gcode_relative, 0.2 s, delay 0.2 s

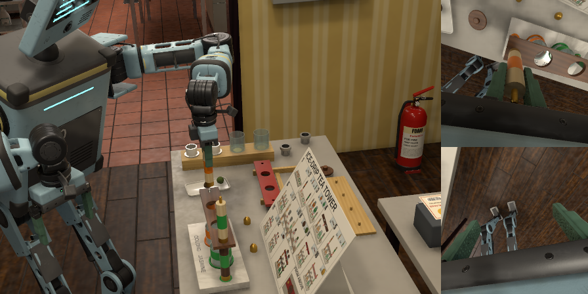R 419 -270 317, 0 0 -100, -10 -100 0, 110. L 445 205 257, 0 0 -100, 76 -64 0, 24. Base. Camera 1336 -854 1055, -55 69 -48, 80 60 -6

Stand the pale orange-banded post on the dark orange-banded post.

T2 G91 G1 X0.4 Y-0.3 Z-5.3 A0.0 B0.0 C0.0 S14.3
